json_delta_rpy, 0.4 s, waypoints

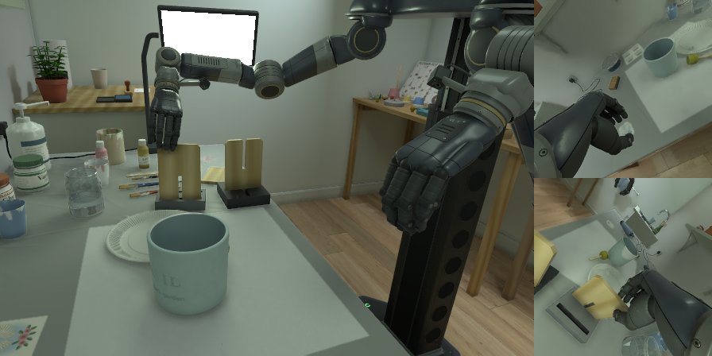R 623 -225 922, 16 15 -98, 2 99 15, 20, tips 15 29 124, 21 64 125, 4 64 125, -13 65 122, -27 67 109. L 376 362 981, 0 0 -100, -100 0 0, 29, tips 15 -25 124, 21 -69 125, 4 -69 125, -12 -70 122, -28 -72 109. Base. Camera 719 692 1196, -35 -86 -37, -93 36 5

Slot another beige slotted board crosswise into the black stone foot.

{"right": {"position": {"x": 0.3, "y": 1.4, "z": -11.2}, "thumb": {"thumb_x": 0.1, "thumb_y": -0.5, "thumb_z": 0.0}, "index": {"index_x": 0.6, "index_y": 0.1, "index_z": 0.0}, "middle": {"middle_x": 0.0, "middle_y": 0.1, "middle_z": 0.0}, "ring": {"ring_x": 0.0, "ring_y": 0.1, "ring_z": 0.0}, "little": {"little_x": 0.1, "little_y": 0.1, "little_z": 0.0}}, "left": {"position": {"x": -0.2, "y": -0.2, "z": 0.1}, "thumb": {"thumb_x": 0.1, "thumb_y": 0.1, "thumb_z": 0.0}, "index": {"index_x": 0.0, "index_y": -0.2, "index_z": 0.0}, "middle": {"middle_x": 0.0, "middle_y": 0.3, "middle_z": 0.2}, "ring": {"ring_x": 0.0, "ring_y": 0.1, "ring_z": 0.0}, "little": {"little_x": 0.1, "little_y": 0.2, "little_z": 0.0}}, "base": {"forward": -0.1, "left": 0.1, "turn_left": 0.0}}
